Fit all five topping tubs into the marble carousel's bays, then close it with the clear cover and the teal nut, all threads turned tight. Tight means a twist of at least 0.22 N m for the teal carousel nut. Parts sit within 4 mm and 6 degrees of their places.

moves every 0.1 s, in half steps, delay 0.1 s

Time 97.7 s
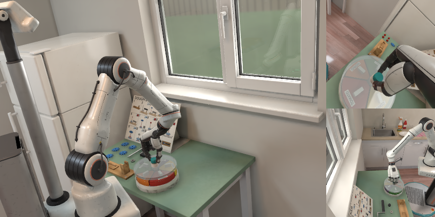C520 R457706617500600499425501567015t522540677i522589678m510564589r486560580l469560572e445569543

R503496496504586498500
R503498496503562496500
R502498495501534497500
hold
hold
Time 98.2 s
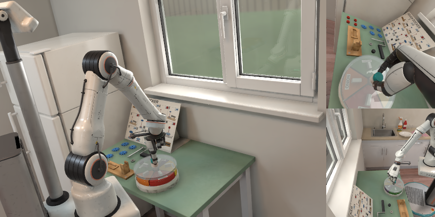C520 R457706617500600500477500597015t522541677i522590678m510564589r486560580l469560572e436561533

hold
R501498497500500500500
hold
hold
hold
R501498497500496500500t500506499i500493498
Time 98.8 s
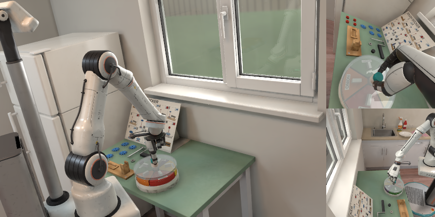C520 R457706617500600500478500597015t522541677i522590678m510564589r486560580l469560572e436561533

R501498497501494497500t500501500i500499500
R501498497501486497500t500499500i500501500
R501498497500472500500t500498500i500501500
R500498500500442500500t500498500i500501500
R499498498500414500500t500497500i500502500
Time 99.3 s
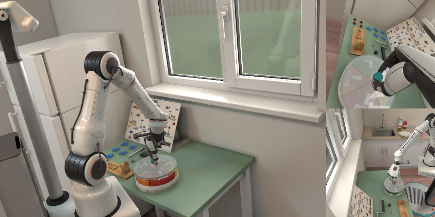C520 R457706617501600501462499592019t522539677i522593679m510564589r486560580l469560572e437561533

R500500496498404501500
R499502494498402501500t500498500r501500500l499500500
R499502494498402501500t499500500i500501500m500498507r501500504l500497504
R499500494496400502500t499501500m500497510r501498505l501495505
R501500493496400502500m499498509r500500508l501498505
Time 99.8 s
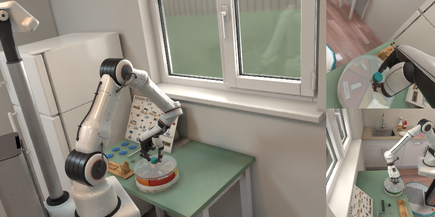C520 R457706617501600502404500527021t522536677i522595679m510563593r487560582l468558574e446572546

R501500493497400499500i500500499m499501506r499499506l502498505
R501500493497404499500m499502505r499500505l501500507
R502500495497402499500m500500503
R502500495496402497500m500500503r500500503l500500503
R502500495496402497500i499499500m500500502l501500502
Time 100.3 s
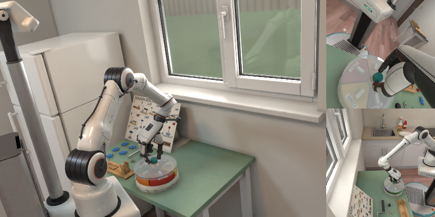C520 R457706617499600502421501439021t521537677i522596678m509562603r486559590l469556583e445584560

R502500495496400497500m500500503r500499502
R502498495498404496500
R502496495498420496500m500500501r500499501
R503496496498438496500r500499501
R503496496498464496500
